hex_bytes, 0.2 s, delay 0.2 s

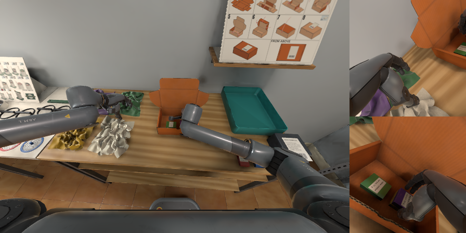R 58 554 420, 0 100 -1, 3 1 100, 54, tips 17 12 124, 27 82 125, 6 82 125, -16 82 121. L -259 442 407, 2 100 9, -28 9 -95, 70, tips 16 -4 124, 27 -90 125, 6 -90 125, -16 -91 121. Base. Head 0 50. Camera 1398, 0 77 64, 100 0 0

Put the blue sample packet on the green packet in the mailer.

8007FE6B38008008004097FF78380080F8768008008838007F287680080080080080080080045F800800800800800800800800800800800800800800800800800
